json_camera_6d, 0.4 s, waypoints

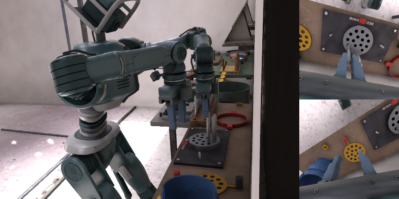R 84 67 894, 9 95 30, 58 -29 76, 44. L 203 49 1073, 9 95 31, 32 -32 89, 11. Base. Camera 540, -8 -95 -30
{"right": {"position": [0.084, 0.067, 0.894], "rotation": [-0.807, -0.105, 0.581, 0.583, -0.295, 0.757], "gripper": 0.044}, "left": {"position": [0.203, 0.049, 1.073], "rotation": [-0.943, -0.018, 0.331, 0.319, -0.322, 0.891], "gripper": 0.011}, "base": [0.000, 0.000, 0.000]}

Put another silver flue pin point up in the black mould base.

{"right": {"position": [0.084, 0.067, 0.894], "rotation": [-0.807, -0.105, 0.581, 0.583, -0.295, 0.757], "gripper": 0.044}, "left": {"position": [0.203, 0.059, 1.076], "rotation": [-0.943, -0.018, 0.332, 0.320, -0.322, 0.891], "gripper": 0.000}, "base": [0.000, 0.000, 0.000]}
